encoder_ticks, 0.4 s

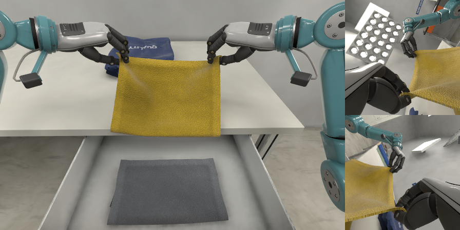R joints 79 21 -14 97 73 -77 -42, 676 -109 962, 54 38 -76, 13 85 51, 0, tips 16 41 122, 22 56 124, 4 55 123. L joints 80 30 -19 98 79 -71 -40, 673 133 963, 55 -37 -75, -15 84 -52, 1, tips 16 -41 123, 21 -58 125, 4 -57 125. Torso joints 79. Base. Head 0 41. Camera 267 0 1133, 75 0 -66, 0 -100 0
2952,2283,1890,3148,2877,1169,1569,0,16,41,122,22,56,124,4,55,123,2959,2388,1833,3166,2952,1245,1591,1,16,-41,123,21,-58,125,4,-57,125,79,0,0,2048,2049,2518

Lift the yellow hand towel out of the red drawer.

2956,2276,1880,3108,2869,1171,1569,0,17,50,119,21,47,121,4,54,123,2964,2377,1820,3125,2946,1245,1588,1,17,-52,119,21,-47,122,4,-53,123,79,0,0,2048,2049,2519
